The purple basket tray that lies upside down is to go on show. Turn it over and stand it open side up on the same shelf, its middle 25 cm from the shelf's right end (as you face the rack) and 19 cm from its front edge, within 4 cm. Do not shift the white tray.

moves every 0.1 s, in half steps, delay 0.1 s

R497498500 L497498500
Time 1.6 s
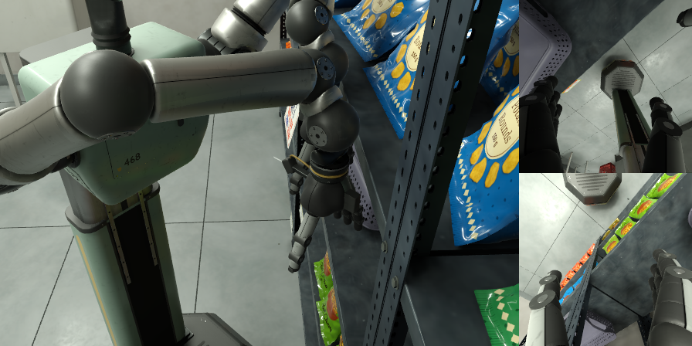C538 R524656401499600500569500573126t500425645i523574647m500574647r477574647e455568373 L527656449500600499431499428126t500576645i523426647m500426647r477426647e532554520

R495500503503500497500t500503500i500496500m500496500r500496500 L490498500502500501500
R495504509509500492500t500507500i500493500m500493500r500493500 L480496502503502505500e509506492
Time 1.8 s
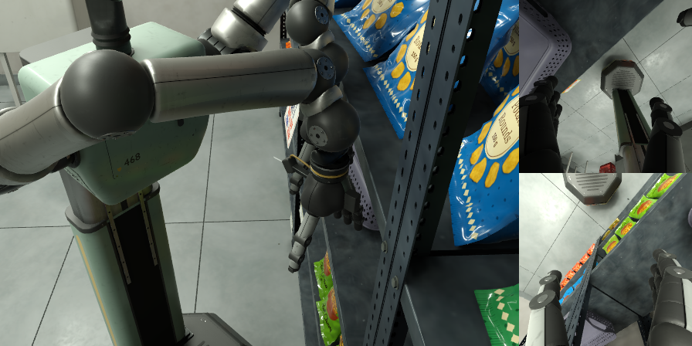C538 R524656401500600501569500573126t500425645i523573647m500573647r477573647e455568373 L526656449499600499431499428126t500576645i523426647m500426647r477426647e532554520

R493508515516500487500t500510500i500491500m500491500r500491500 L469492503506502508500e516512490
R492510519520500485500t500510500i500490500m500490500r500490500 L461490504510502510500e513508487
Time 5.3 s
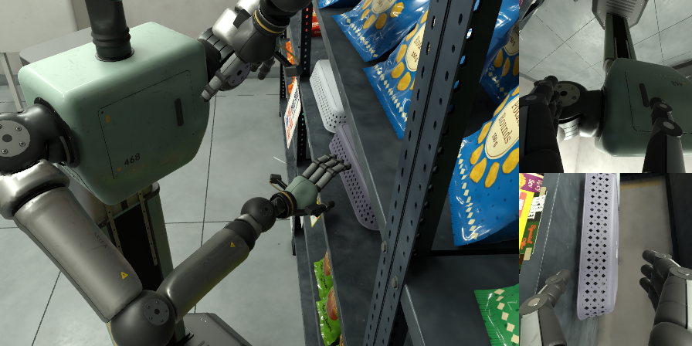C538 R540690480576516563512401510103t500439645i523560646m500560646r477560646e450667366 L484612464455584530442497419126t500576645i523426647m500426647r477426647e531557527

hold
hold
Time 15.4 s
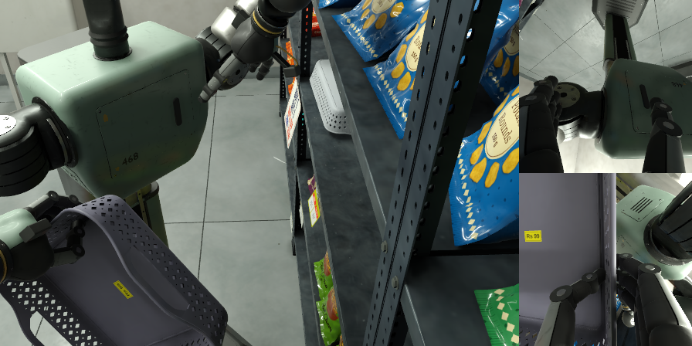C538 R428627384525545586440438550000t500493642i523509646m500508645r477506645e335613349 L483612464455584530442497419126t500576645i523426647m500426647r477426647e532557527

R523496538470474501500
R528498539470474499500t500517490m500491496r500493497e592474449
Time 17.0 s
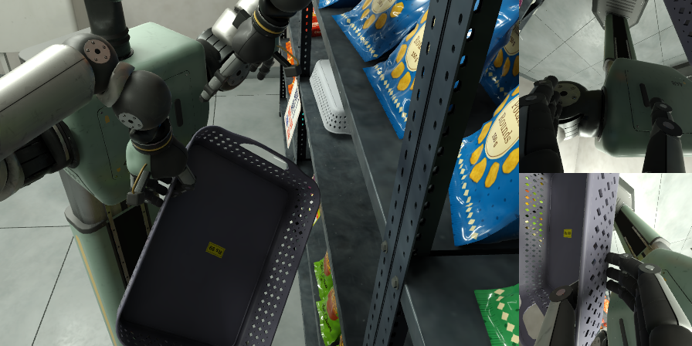C538 R459637412497595532401492513000t500491643i523509646m500508646r477506645e405576336 L484612464455584530442497419126t500576645i523426647m500426647r477426647e532557527

R542520524485476474500
R542522524486474473500
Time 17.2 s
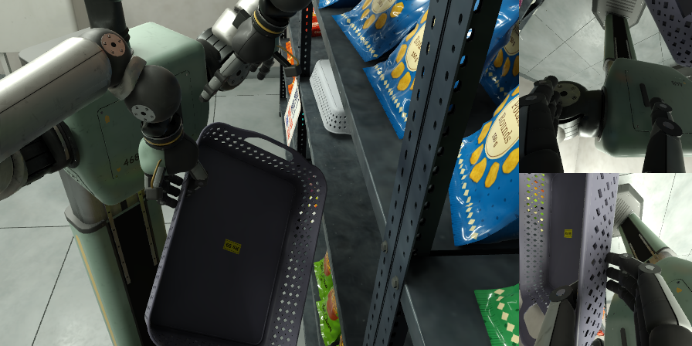C538 R463639414502597526400501503000t500491643i523509646m500508646r477507645e411573338 L484612464455584530442497419126t500576645i523426647m500426647r477426647e532557527

R545522524487474471500
R546524523487476471500
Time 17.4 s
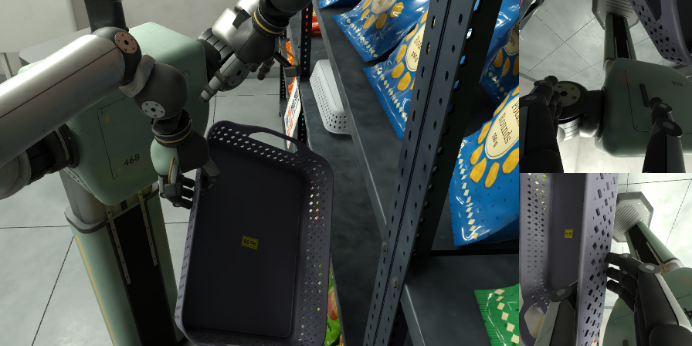C538 R469642417508597521401510493000t500491643i523509646m500508646r477507645e417572341 L484612464455584530442497419126t500576645i523426647m500426647r477426647e532557527

R547526521489478470500
R550528521490478468500
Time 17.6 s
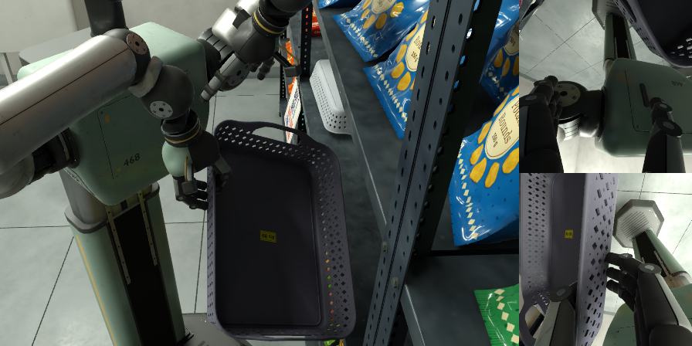C538 R474645419516597518403519483000t500491643i523509646m500508646r477507645e422571343 L484612464455584530442497419126t500576645i523426647m500426647r477426647e532557527

R553532521493478468500t500522487r500494498e538510513
R556534520493478468500e542520509
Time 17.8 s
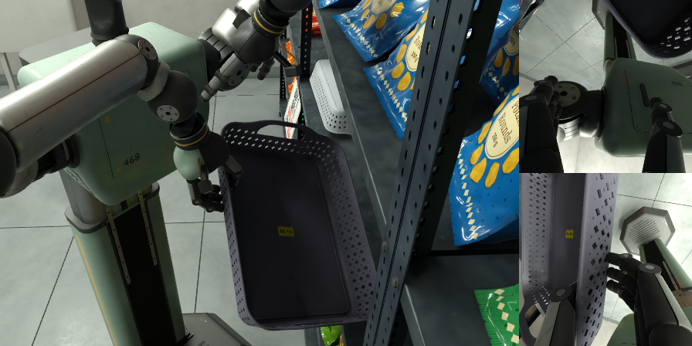C538 R480648422525595516408529474000t500491643i523509646m500508646r477507645e427571345 L484612464455584530442497419126t500576645i523426647m500426647r477426647e532557527

R563538521494480464500e551540504
R569542521495482462500
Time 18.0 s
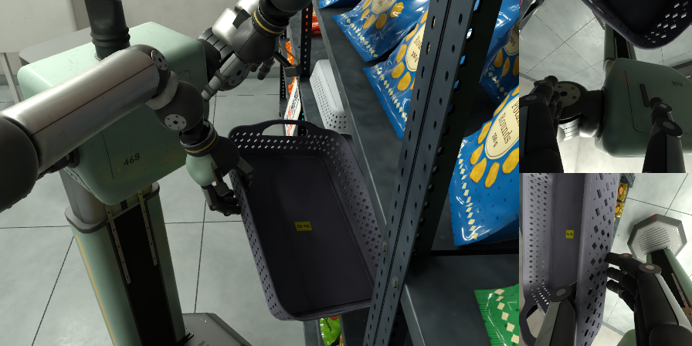C538 R487652424534593516414537465000t500491643i523509646m500508646r477507645e432573347 L484612464455584530442497419126t500576645i523426647m500426647r477426647e532557527

R574546517497486463500
R581550518497490463500
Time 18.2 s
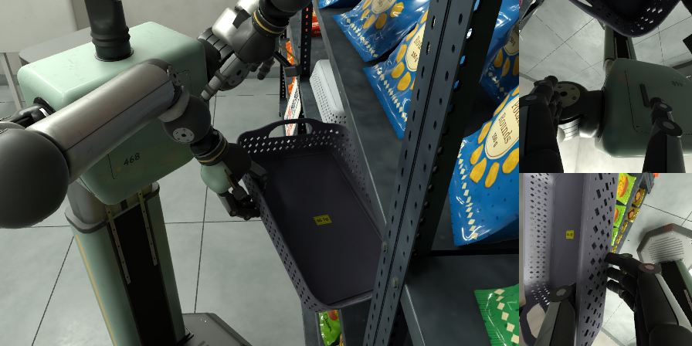C538 R495657427544588517422547458000t500491643i523509646m500508646r477507645e438578347 L484612464454584530442497419126t500576645i523426647m500426647r477426647e532557527

R585552516497496463500
R587552515498502467500
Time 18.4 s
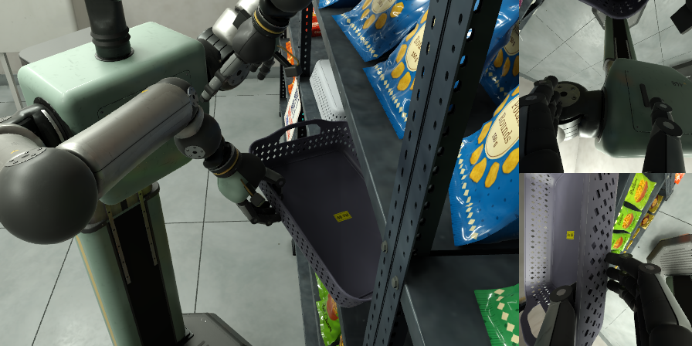C538 R505663429554582518431556455000t500491643i523509646m500509646r477508646e444585348 L484612464455584530442497419126t500576645i523426647m500426647r477426647e532557527

R585552511497510472500
R587552507495518475500t500522486i500489495
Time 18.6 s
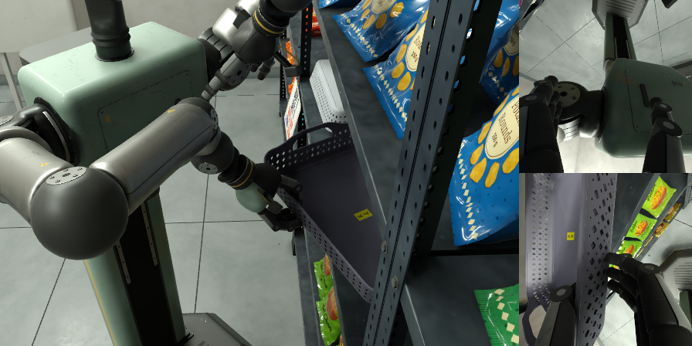C538 R515669431563575518438563454000t500491643i523509646m500509646r477508646e450593349 L484612464454584530442497419126t500576645i523426647m500426647r477426647e532557527

R586550506494526482500e569538565
R581546505493532486500
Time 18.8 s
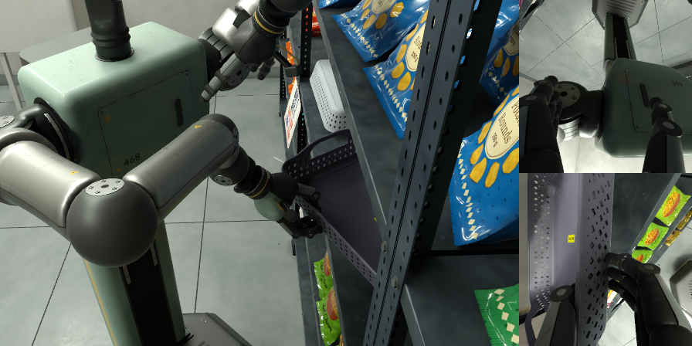C538 R525675432570570512440567456000t500492643i523508646m500509646r477510647e457599354 L484612464455584530442497419126t500576645i523426647m500426647r477426647e532557527

R570536503495534491500i500492496r500489495
R556528502497532495500i500494498
